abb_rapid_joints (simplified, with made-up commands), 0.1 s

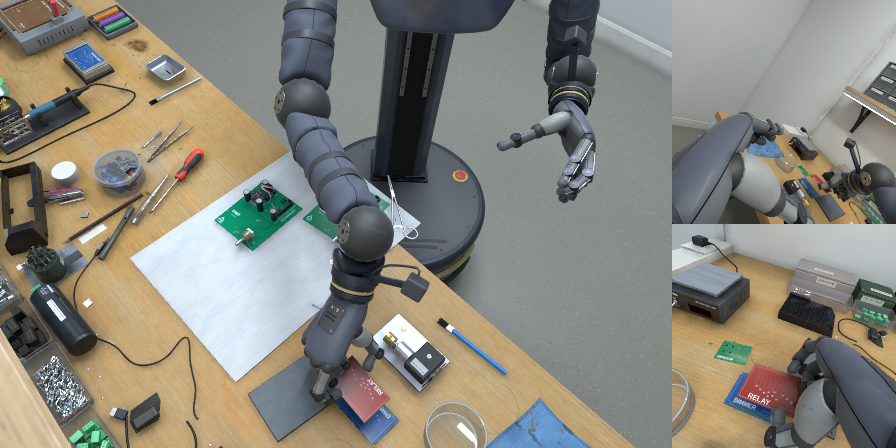R joints 55 5 -31 55 1 -68 78, 778 -142 54, 30 30 -91, 71 -71 0, 28, tips 16 17 107, 16 76 108, 6 45 65, -10 41 58, -22 41 52. L joints -7 16 -10 139 8 -40 82, 485 114 202, 59 -79 -19, -81 -55 -21, 96, tips 15 12 123, 21 -106 124, 4 -106 125, -13 -107 122, -28 -104 102. Torso joints 608. Camera 1020 -161 795, -57 -2 -82, -4 100 1
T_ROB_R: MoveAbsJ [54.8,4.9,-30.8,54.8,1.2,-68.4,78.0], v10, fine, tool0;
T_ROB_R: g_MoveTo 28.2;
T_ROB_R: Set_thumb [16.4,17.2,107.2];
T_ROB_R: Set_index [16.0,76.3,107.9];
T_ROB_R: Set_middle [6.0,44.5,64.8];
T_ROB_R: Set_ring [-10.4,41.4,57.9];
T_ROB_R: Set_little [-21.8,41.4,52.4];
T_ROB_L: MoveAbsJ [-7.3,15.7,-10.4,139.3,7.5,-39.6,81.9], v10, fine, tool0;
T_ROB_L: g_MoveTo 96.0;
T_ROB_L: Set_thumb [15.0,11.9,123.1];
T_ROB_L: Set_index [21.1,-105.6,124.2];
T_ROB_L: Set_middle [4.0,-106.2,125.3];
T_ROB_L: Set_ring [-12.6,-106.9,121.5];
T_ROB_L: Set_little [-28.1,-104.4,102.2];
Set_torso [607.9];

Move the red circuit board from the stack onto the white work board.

T_ROB_R: MoveAbsJ [51.0,11.5,-29.9,68.0,5.1,-74.7,76.4], v600, fine, tool0;
T_ROB_R: g_MoveTo 13.2;
T_ROB_R: Set_thumb [16.4,21.5,106.3];
T_ROB_R: Set_index [16.6,71.5,106.4];
T_ROB_R: Set_middle [6.0,44.1,65.1];
T_ROB_R: Set_ring [-10.5,41.6,57.8];
T_ROB_R: Set_little [-21.5,41.4,52.3];
T_ROB_L: MoveAbsJ [-7.3,15.7,-10.4,139.3,7.5,-39.7,81.9], v10, fine, tool0;
